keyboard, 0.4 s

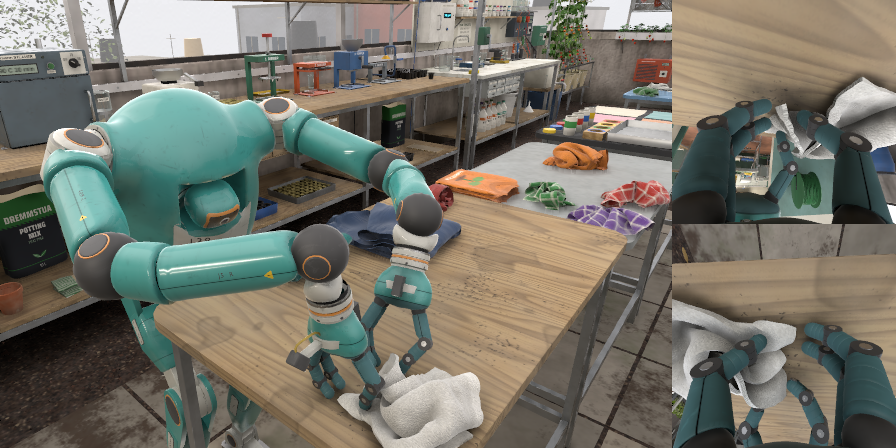R 13 497 540, 15 99 5, -76 9 65, 40, tips 0 -28 145, 12 30 146, -12 28 146. L 75 489 598, -24 84 -48, 90 0 -43, 27, tips 0 23 145, 12 -21 146, -12 -22 146. Base. Camera 1317, 0 39 92, 100 1 0

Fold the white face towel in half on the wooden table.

R> d4 r1 s3 l1 x37 thumb 0 12 -3 index 0 -11 -2 middle 0 -11 -2 L> x12 thumb 0 -8 -3 index 0 6 -2 middle 0 6 -1
